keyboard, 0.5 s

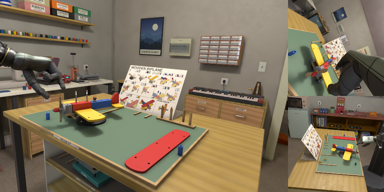R -343 149 696, 57 82 4, 40 -32 86, 37, tips 20 18 149, 20 94 150, 8 53 90, -13 48 80. Base. Camera 332, 1 22 98, 100 -5 0

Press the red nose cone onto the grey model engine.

> a3 f37 w23 i22 e9 j12
